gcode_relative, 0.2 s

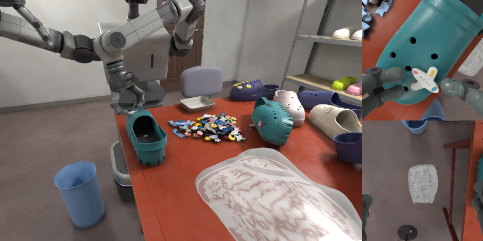R 530 -390 334, 0 0 -100, 0 100 0, 126, tips 0 -75 146, 12 74 147, -12 74 147. L 553 -112 93, 22 20 -95, 56 -83 -5, 41, tips 0 30 130, 12 -29 130, -12 -29 130. Camera 1209 -194 401, -81 34 -48, 38 92 1

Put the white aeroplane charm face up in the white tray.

T2 G91 G1 X1.5 Y0.8 Z-5.1 A0.0 B0.0 C0.0 S41.1
